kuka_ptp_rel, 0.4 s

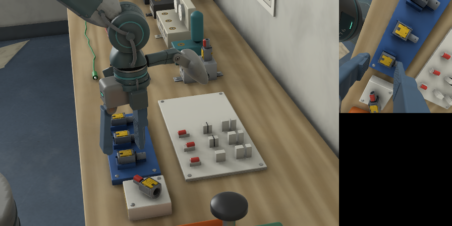R joints -11 10 123 0 48 79, 431 79 65, -1 0 -100, 93 38 -1, 54. Torso joints 19. Base. Camera 525 -846 681, -2 86 -51, 100 0 -5

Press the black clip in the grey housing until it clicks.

PTP_REL {A1 -0.24, A2 -0.24, A3 0.46, A4 -0.32, A5 -0.16, A6 10.45}
